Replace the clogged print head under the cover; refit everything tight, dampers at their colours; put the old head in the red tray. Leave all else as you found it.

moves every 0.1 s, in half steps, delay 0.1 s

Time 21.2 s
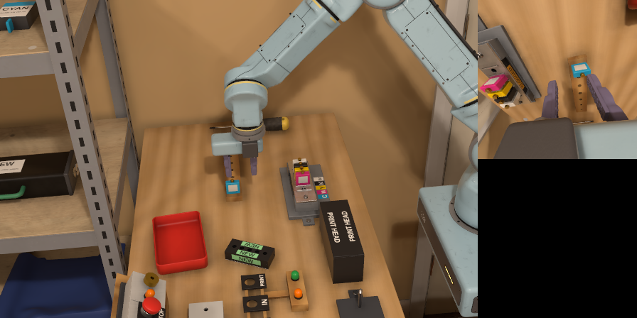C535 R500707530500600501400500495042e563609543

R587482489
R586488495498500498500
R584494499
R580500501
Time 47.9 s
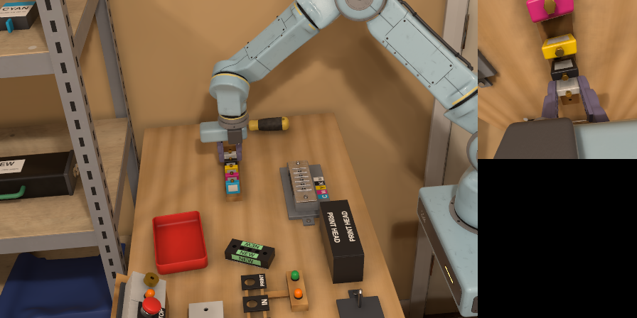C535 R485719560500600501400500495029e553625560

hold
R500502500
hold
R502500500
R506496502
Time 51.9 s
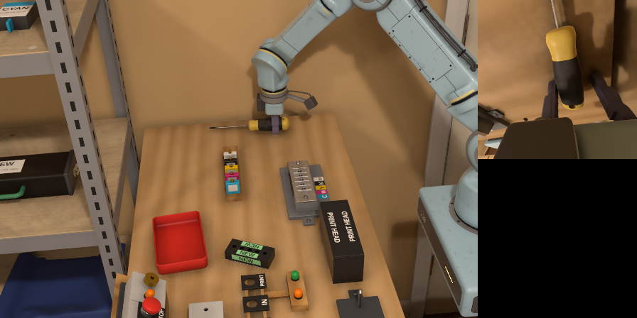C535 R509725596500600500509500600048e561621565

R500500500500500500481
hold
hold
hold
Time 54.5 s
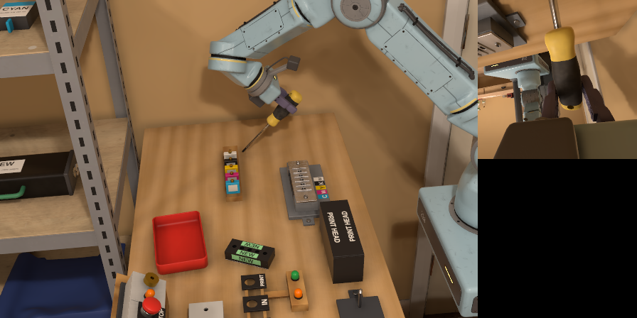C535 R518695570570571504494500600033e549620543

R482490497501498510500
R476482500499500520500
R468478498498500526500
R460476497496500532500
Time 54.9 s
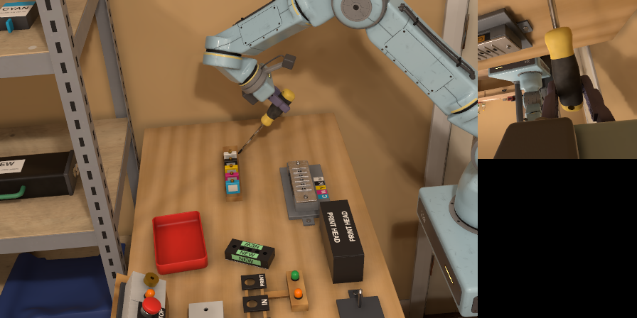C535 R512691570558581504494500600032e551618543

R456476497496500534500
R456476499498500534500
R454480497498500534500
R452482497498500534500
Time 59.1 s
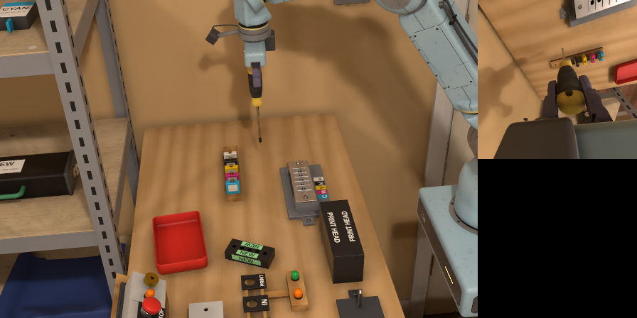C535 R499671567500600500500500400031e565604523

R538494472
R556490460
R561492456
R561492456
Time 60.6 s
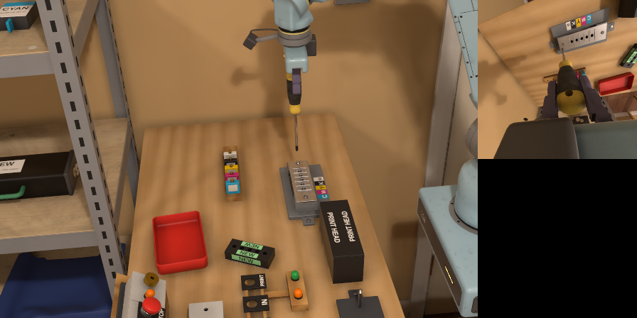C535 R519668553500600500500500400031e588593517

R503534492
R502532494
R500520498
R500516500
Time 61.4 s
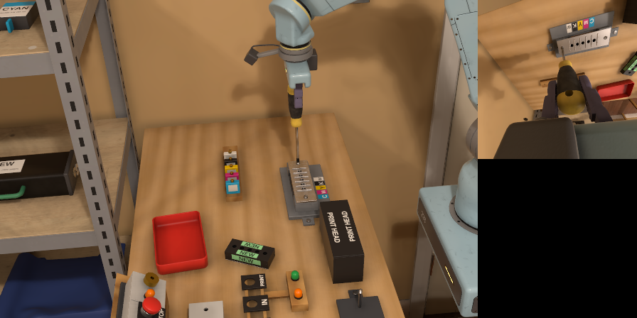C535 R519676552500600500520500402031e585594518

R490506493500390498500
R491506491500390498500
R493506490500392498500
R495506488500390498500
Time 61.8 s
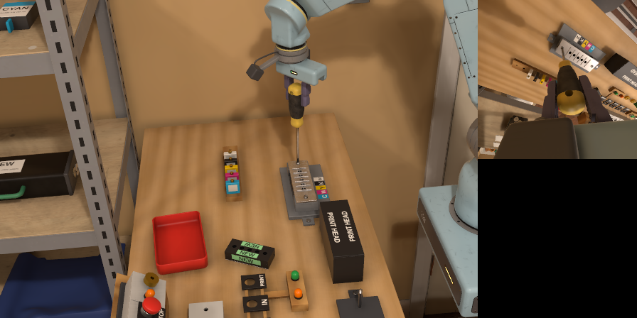C535 R517676550499600500585501447031e585594520

R497506488500390496500
R501506488500390496500
R503506488500392498500
R507506488500392498500
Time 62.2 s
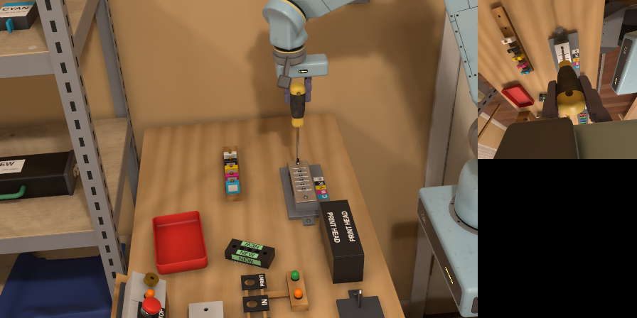C535 R516676548499600500597501526031e587593522

R507506490502394498500
R509506491502396498500
R512506495500396498500
R512506497500396498500
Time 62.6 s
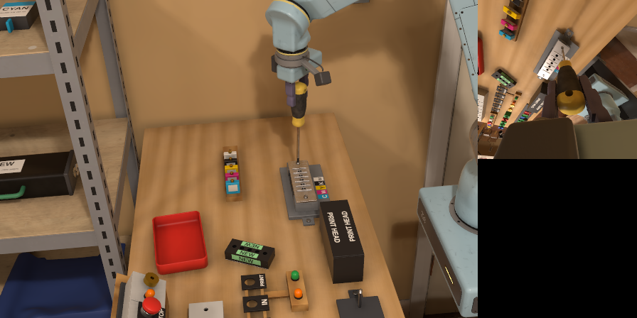C535 R518676545499600500550501587031e589593523

R512504499502398498500
R512504501502400498500
R512504503502400498500
R512504505502398500500
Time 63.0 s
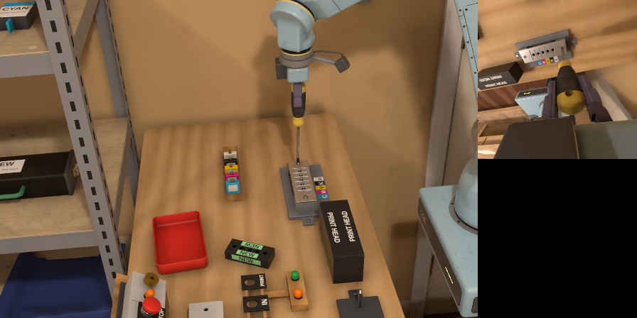C535 R520676545500600499477501597031e592592525

R510504507502398500500
R509504509502400500500
R505504512502402500500
R505504512500400500500
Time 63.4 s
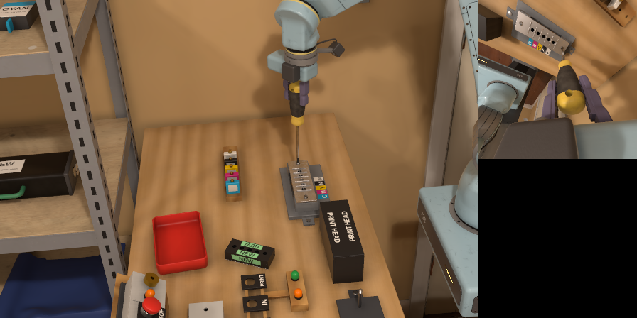C535 R523676546500600500417500555031e593592526

R503504512500402500500
R501504508502434500500
R498504504500472500500
hold
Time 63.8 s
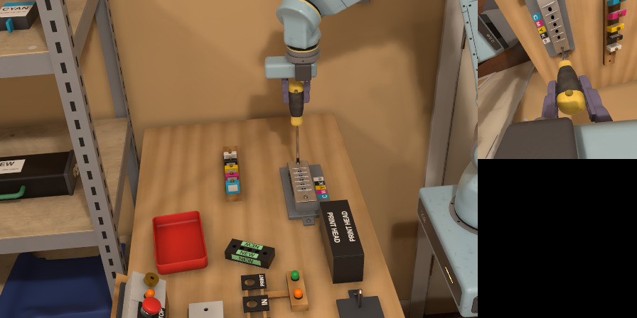C535 R523676548500600500400500502031e593592527

hold
R500496500
R500488500502506502500
R498488496502542502500
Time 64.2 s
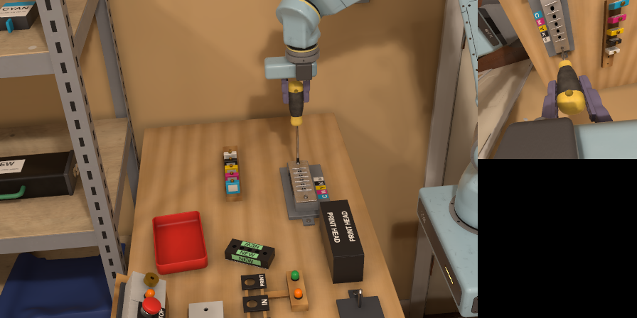C535 R523675548500600500400500502031e594591527

R497494490500578500500
R495500488500596500500
R495500490500598500500
R493500490500598502500
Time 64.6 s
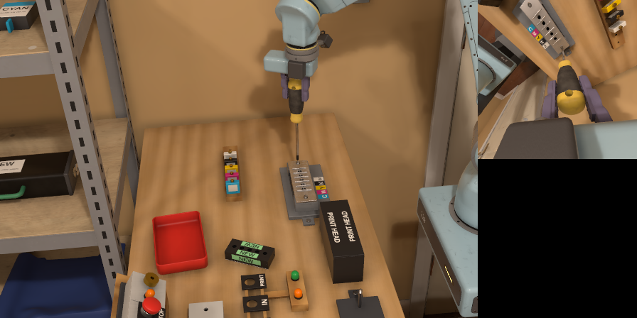C535 R522674547500600500417500556031e594591525

R490500493500596500500
R490500495500598500500
R490500497502598500500
R490498499502598500500
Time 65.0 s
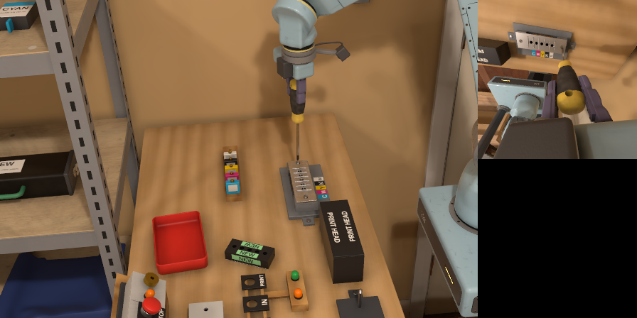C535 R520674545500600500477500597031e592592524

R488500501500598502500
R488500503500604502500
R490500507500602500500
R491500509500602500500
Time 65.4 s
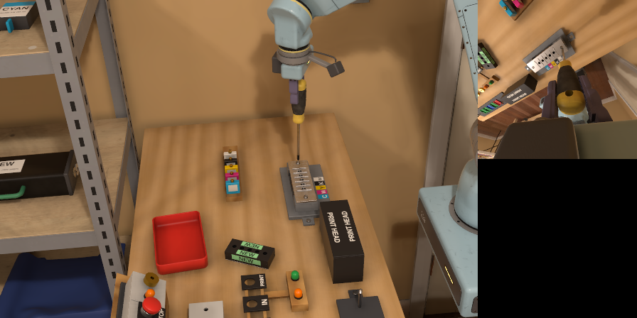C535 R518674546500600500550500587031e589593523

R491500509500604500500
R495500510500602500500
R497500512500604500500
R499500512500606502500
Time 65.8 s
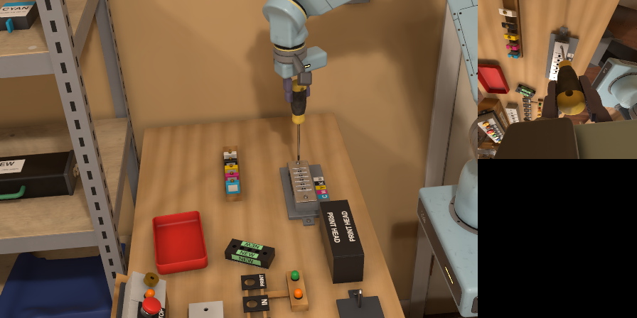C535 R516674548500600500596500527031e587593522

R501500512502608502500
R505500512502608500500
R507500510500608500500
R509498509500606502500
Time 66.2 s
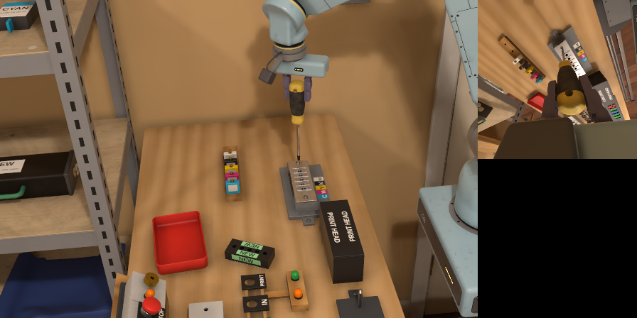C535 R517675550500600500580500440031e586594520

R508498507500604502500
R510498505500604502500
R512500503500600500500
R510500501500574500500
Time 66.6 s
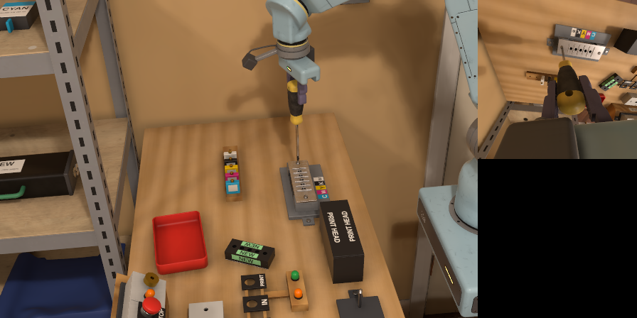C535 R519674552500600500525500403031e586593518

R504504500500536500500
R500508500
R500512502
R498510500500474500500
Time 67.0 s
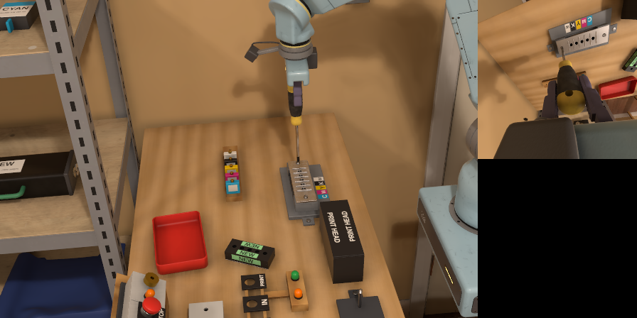C535 R520676552500600500500500400031e586593517

R494506498500432500500
R490504497500404498500
R488504493500392498500
R489504491500390498500
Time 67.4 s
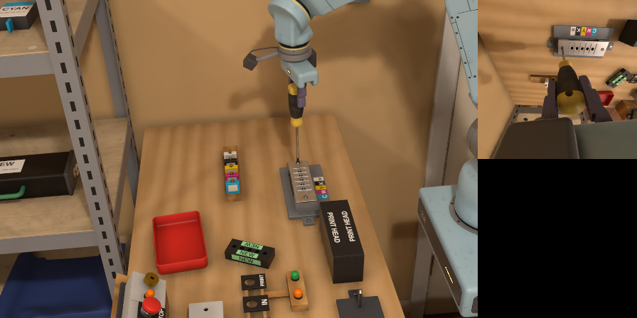C535 R518676551499600500558501418031e586594519

R491506491500388498500
R493506488498390496500
R497506488500390498500
R501506486500392498500
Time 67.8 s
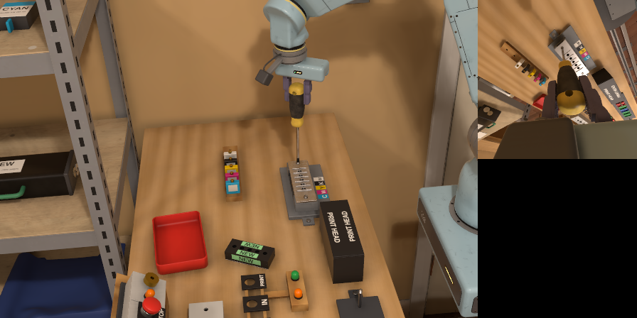C535 R516676549499600500597501478031e586593521

R503506488500392498500
R503506488500392496500
R507506490500390496500
R509506491500394498500
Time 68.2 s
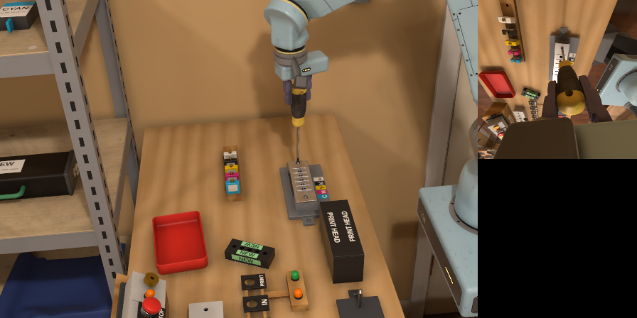C535 R517676547499600500584501555031e588593523

R512506493500394498500
R512506495502396498500
R512506497502396498500
R512504499502398498500
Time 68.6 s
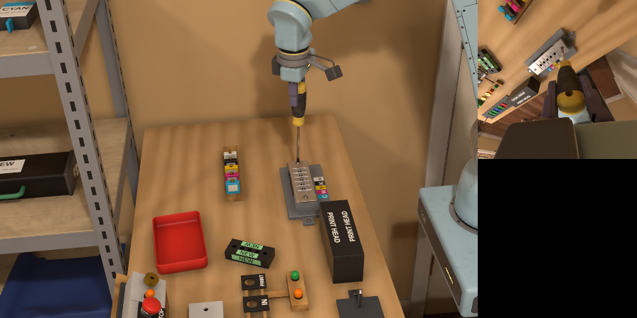C535 R519676545499600499511501599031e591592524

R510504501502400498500
R512504505502400498500
R510504507500400500500
R509504509500400500500
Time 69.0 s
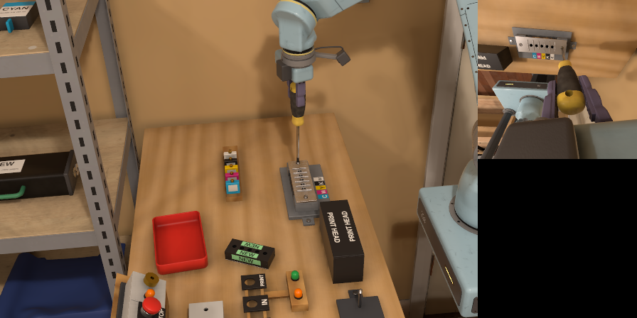C535 R521676545500600499449500586031e593592525

R507504510502400500500
R505504510502400500500
R503504512500402500500
R501504512500418500500
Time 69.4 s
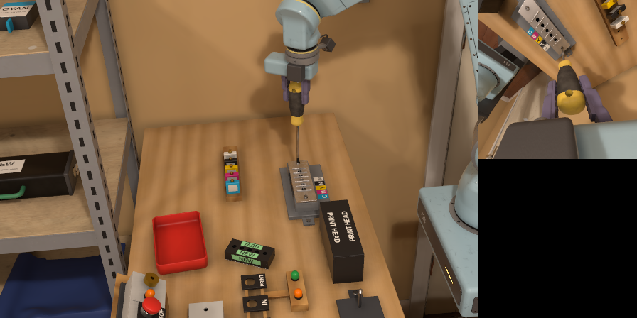C535 R523676547500600500404500529031e594592527

R500504506500456500500
hold
hold
R500496500
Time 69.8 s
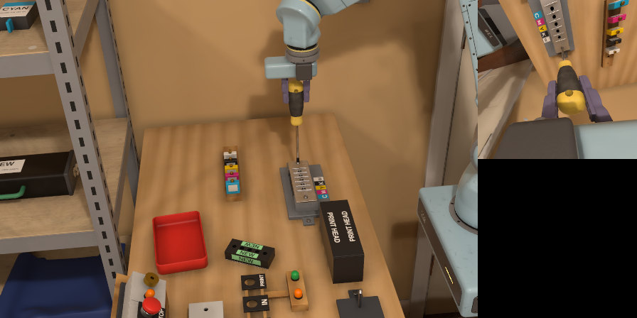C535 R523676548500600500400500501031e594592527

R500488500500506500500
R498488496500540502500
R497494490502578502500
R495500488502594500500
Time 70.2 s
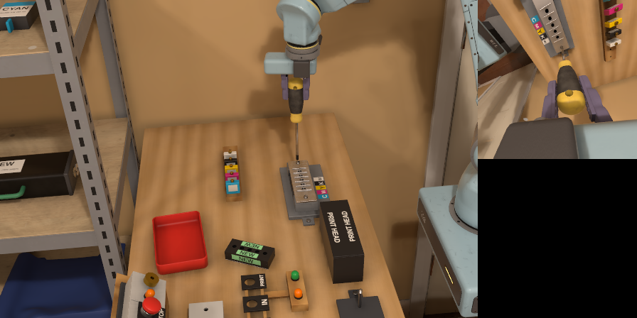C535 R523674547500600500408500539031e594591526

R493500490500598500500
R492500493500598500500
R492500493500598500500
R492500495500600500500
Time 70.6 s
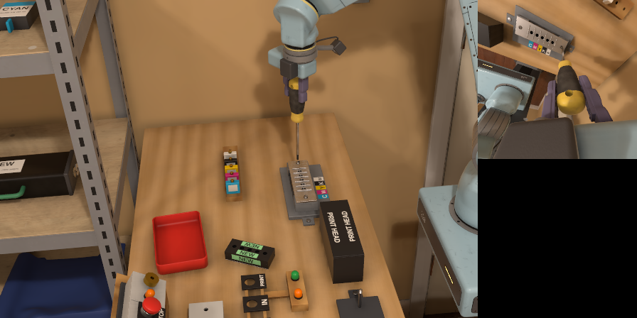C535 R521674545500600500450500587031e593592525

R490500497500598502500
R488500499502596502500
R488500501502600500500
R488500503500602500500
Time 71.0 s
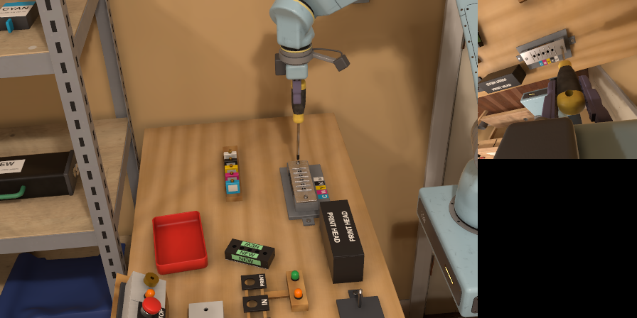C535 R519674545500600501522499598031e591592524

R490500505500604500500
R491500509500604500500
R493500510500602502500
R495500510500602502500
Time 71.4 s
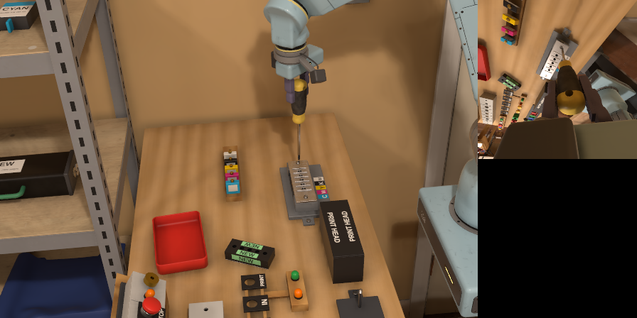C535 R517674547500600500584500554031e588593523

R497498510500604500500
R499500512500606500500
R501500512500608500500
R505500512500608502500
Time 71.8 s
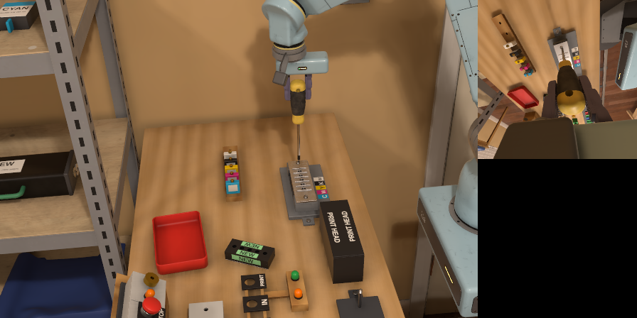C535 R516674549500600500597500477031e586593521

R505500512502608502500
R509498509502608500500e502498498
R508498507500604500500
R510500507500602502500
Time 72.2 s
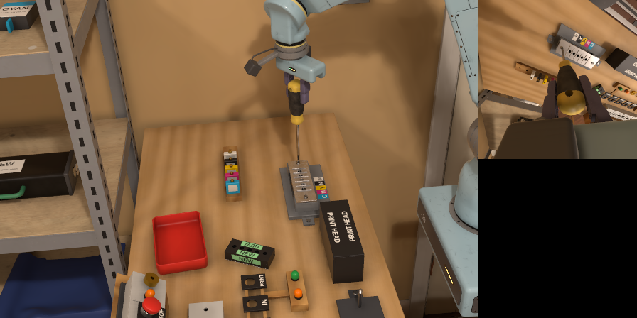C535 R518674551500600500551500414031e586593520

R512500503500602502500
R510500501500576502500
R504502500500532500500
R500508500500508500500
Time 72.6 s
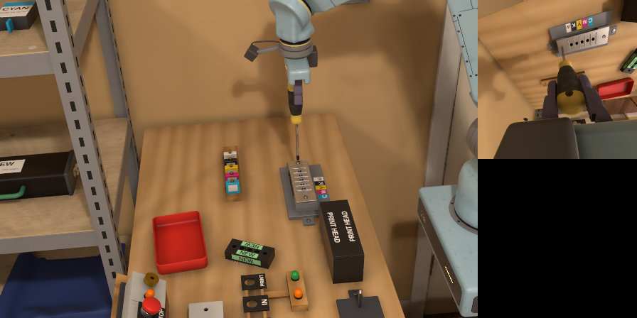C535 R520674552500600500500500400031e587593519

R500514500
R498512500500474500500
R492504499500432498500
R488504497500404498500
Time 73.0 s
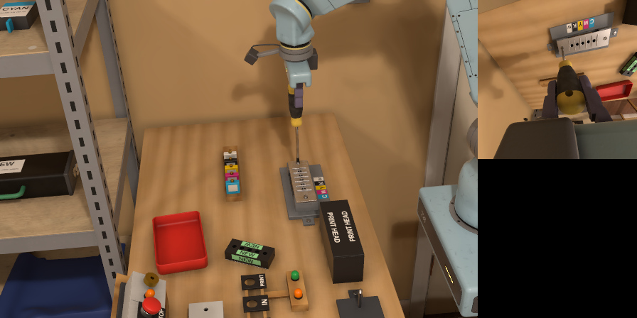C535 R519676552500600500522500402031e586593520

R490504495500394498500
R492506493500392498500
R491506491500392498500
R493506488500390498500
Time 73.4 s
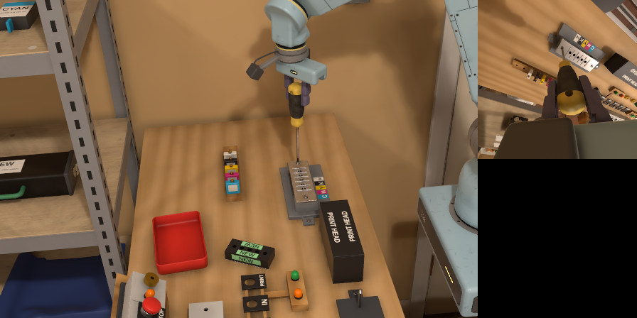C535 R517676550499600500585501447031e586593522

R497506488500392498500
R499506488500390498500
R501506488500390498500
R503506488500394496500
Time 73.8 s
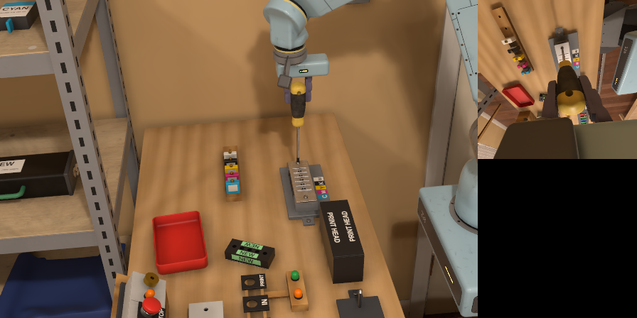C535 R516676548499600500597501524031e587593523

R507506490500394498500
R509506491500394498500
R510506493502396498500
R510506493502396498500
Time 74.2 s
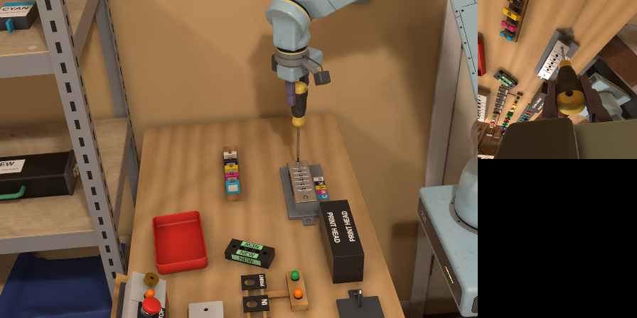C535 R518676545500600500543500590031e589593524

R514504497500394498500
R514504499500396498500
R512504501502398498500
R512504503502400498500
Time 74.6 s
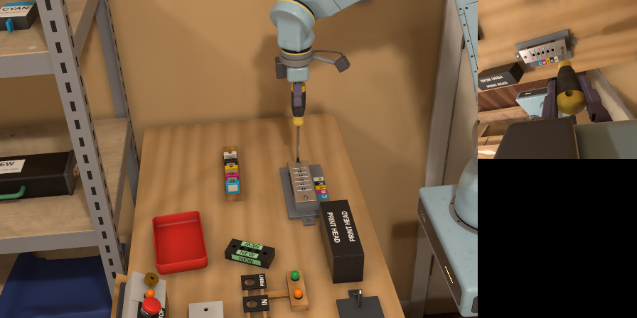C535 R520676545500600500478500598031e592592525

R510504507500400500500
R511504509500400500500
R507504510502398500500
R505504510502398500500
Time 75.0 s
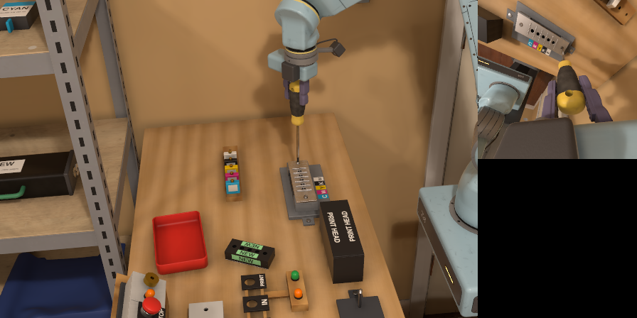C535 R522676546500600500418500557031e593591527

R503504512500398500500
R503504512500412500500
R501506508500448500500
hold
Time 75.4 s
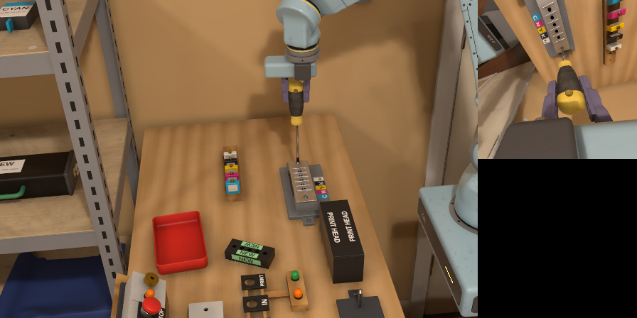C535 R523676548500600500400500501031e594591528

hold
R498496500
R498488500500506500500
R498488496500540502500
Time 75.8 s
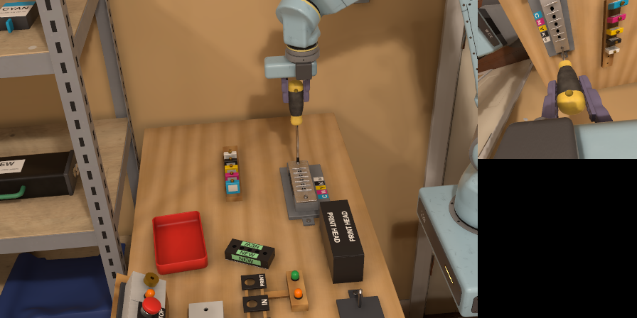C535 R523674548500600500400500507031e594591528

R499494490502578502500
R497500488502594500500
R493500490500596500500
R492500493500598500500
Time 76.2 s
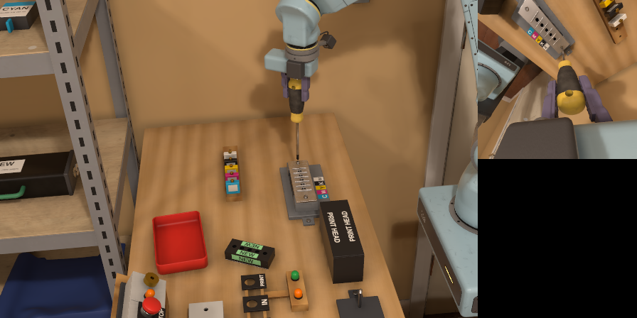C535 R522674546500600500422500562031e594591526

R492500495500600500500
R490500495500600502500
R490500497502598502500
R490500499500600500500
